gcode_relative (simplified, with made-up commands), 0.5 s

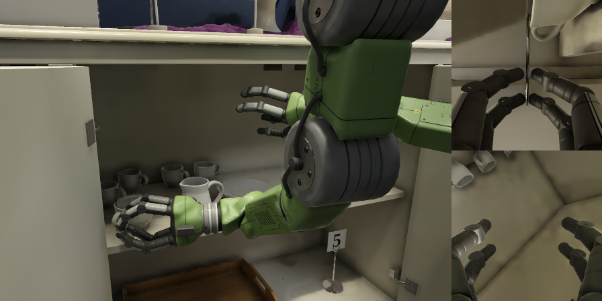R 459 142 256, 79 61 -8, -46 67 58, 86, tips 19 -51 146, 18 51 147, -18 51 147, -18 -51 147. L 379 437 65, 23 97 -5, -3 -4 -100, 8, tips 19 12 146, 18 -11 146, -18 -9 145, -18 10 145. Camera -227 420 363, 93 -28 -25, -29 -96 0

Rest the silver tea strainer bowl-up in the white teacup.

T1 G91 G1 X0.0 Y0.0 Z0.0 A0.0 B0.0 C0.0 S86.8
T2 G91 G1 X-11.3 Y-7.7 Z0.4 A0.0 B0.0 C0.0 S17.3
T2 M100 (thumb) 0.0 2.5 1.0
T2 M100 (index) 0.0 -2.2 1.1
T2 M100 (middle) 0.0 -3.4 1.1
T2 M100 (ring) 0.0 2.5 1.0
